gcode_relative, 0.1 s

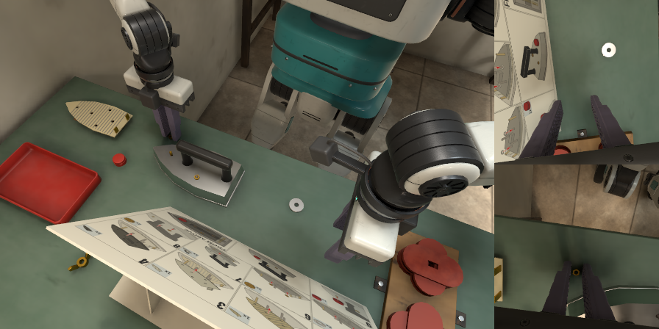R 384 -240 15, 4 0 -100, -13 99 0, 18. L 458 187 114, 0 -1 -100, -99 -14 0, 46. Base. Camera 666 118 580, -46 -24 -86, -52 85 4

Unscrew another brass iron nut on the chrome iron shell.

T1 G91 G1 X0.0 Y-0.1 Z4.9 A0.0 B0.0 C0.0 S24.4
